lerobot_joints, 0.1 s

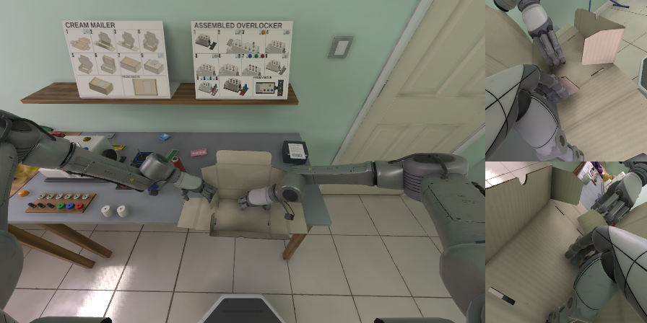R joints 60 48 -90 98 -106 22 153, 501 -51 776, 21 2 -98, 7 100 4, 85, tips 11 1 133, 23 105 134, 6 100 135, -11 95 132. L joints 78 58 -127 97 0 21 56, 530 194 798, 0 -5 -100, 1 100 -5, 86, tips 10 0 134, 25 -102 135, 6 -102 135, -11 -103 131. Torso joints 747. Base. Head 0 46. Camera 134 1 1447, 69 0 -72, 0 -100 0
{"right_j1.pos": 59.7, "right_j2.pos": 48.1, "right_j3.pos": -89.6, "right_j4.pos": 98.1, "right_j5.pos": -105.6, "right_j6.pos": 22.4, "right_j7.pos": 153.3, "right_grip.pos": 82, "right_thumb_x.pos": 10.5, "right_thumb_y.pos": 0.9, "right_thumb_z.pos": 133.5, "right_index_x.pos": 23.1, "right_index_y.pos": 104.5, "right_index_z.pos": 134.4, "right_middle_x.pos": 6.2, "right_middle_y.pos": 99.7, "right_middle_z.pos": 135.4, "right_ring_x.pos": -11.3, "right_ring_y.pos": 95.4, "right_ring_z.pos": 131.5, "left_j1.pos": 78.0, "left_j2.pos": 58.3, "left_j3.pos": -126.9, "left_j4.pos": 96.6, "left_j5.pos": -0.3, "left_j6.pos": 21.5, "left_j7.pos": 56.2, "left_grip.pos": 83, "left_thumb_x.pos": 10.3, "left_thumb_y.pos": 0.2, "left_thumb_z.pos": 133.7, "left_index_x.pos": 24.8, "left_index_y.pos": -101.9, "left_index_z.pos": 135.3, "left_middle_x.pos": 6.0, "left_middle_y.pos": -102.0, "left_middle_z.pos": 135.5, "left_ring_x.pos": -11.1, "left_ring_y.pos": -103.0, "left_ring_z.pos": 131.4, "t1.pos": 747.0, "forward.pos": 0.0, "left.pos": 0.0, "turn_left.pos": 0.0, "pan.pos": 0.1, "tilt.pos": 45.9}

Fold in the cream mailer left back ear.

{"right_j1.pos": 59.9, "right_j2.pos": 47.0, "right_j3.pos": -89.8, "right_j4.pos": 97.2, "right_j5.pos": -107.8, "right_j6.pos": 24.6, "right_j7.pos": 155.2, "right_grip.pos": 79, "right_thumb_x.pos": 10.5, "right_thumb_y.pos": 2.1, "right_thumb_z.pos": 133.6, "right_index_x.pos": 24.6, "right_index_y.pos": 100.2, "right_index_z.pos": 135.5, "right_middle_x.pos": 6.2, "right_middle_y.pos": 99.4, "right_middle_z.pos": 135.4, "right_ring_x.pos": -11.4, "right_ring_y.pos": 95.2, "right_ring_z.pos": 131.5, "left_j1.pos": 78.7, "left_j2.pos": 55.6, "left_j3.pos": -126.3, "left_j4.pos": 100.7, "left_j5.pos": -0.4, "left_j6.pos": 16.1, "left_j7.pos": 58.5, "left_grip.pos": 84, "left_thumb_x.pos": 10.5, "left_thumb_y.pos": -0.5, "left_thumb_z.pos": 133.9, "left_index_x.pos": 25.5, "left_index_y.pos": -102.4, "left_index_z.pos": 135.2, "left_middle_x.pos": 6.3, "left_middle_y.pos": -102.0, "left_middle_z.pos": 135.4, "left_ring_x.pos": -11.4, "left_ring_y.pos": -102.9, "left_ring_z.pos": 131.3, "t1.pos": 746.2, "forward.pos": 0.0, "left.pos": 0.0, "turn_left.pos": 0.0, "pan.pos": 0.1, "tilt.pos": 45.9}
